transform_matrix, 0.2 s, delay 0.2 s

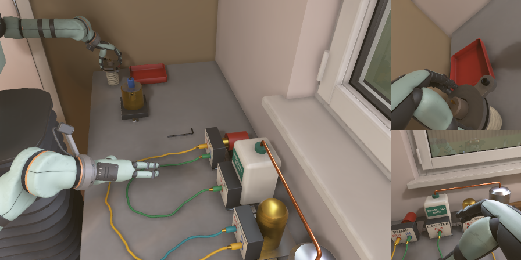R 382 -240 245, 36 70 -62, 89 -45 2, 81, tips 13 -10 103, 18 89 104, 3 90 105. L 316 535 95, 0 1 -100, -89 -46 0, 69, tips 13 2 104, 20 -79 105, 5 -80 105. Base. Camera 404 -759 751, 16 76 -63, 98 -20 1
right matrix: 0.261 0.894 0.363 0.382 0.557 -0.447 0.700 -0.240 0.788 0.019 -0.615 0.245; gripper: 0.081; thumb: 0.013 -0.010 0.103; index: 0.018 0.089 0.104; middle: 0.003 0.090 0.105
left matrix: 0.456 -0.890 0.002 0.316 -0.890 -0.456 0.007 0.535 -0.006 -0.005 -1.000 0.095; gripper: 0.069; thumb: 0.013 0.002 0.104; index: 0.020 -0.079 0.105; middle: 0.005 -0.080 0.105
base: 0.000 0.000 0.000

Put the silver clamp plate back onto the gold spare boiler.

left matrix: 0.395 -0.918 0.002 0.326 -0.918 -0.395 0.006 0.505 -0.005 -0.004 -1.000 0.158; gripper: 0.054; thumb: 0.014 -0.017 0.105; index: 0.019 -0.069 0.106; middle: 0.005 -0.072 0.105
